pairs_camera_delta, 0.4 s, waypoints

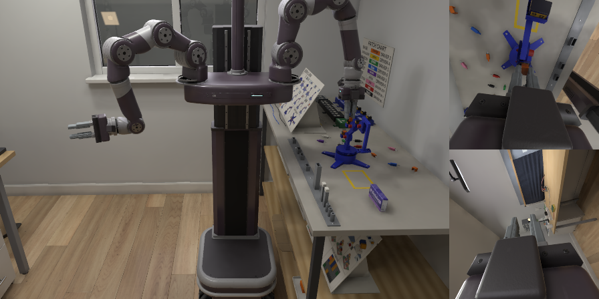R -548 -65 1273, -94 15 -31, 3 94 35, 26. L 534 -143 1508, 3 95 30, -100 3 -1, 13. Base. Camera 725, -1 -91 -42

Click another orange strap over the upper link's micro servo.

R: position x=+0 y=+0 z=+0 | L: position x=+0 y=+3 z=-3 rotation rx=+6.2 ry=-0.2 rz=+0.2 grip=-13 | base forward=+0 left=+0 turn_left=+0.0
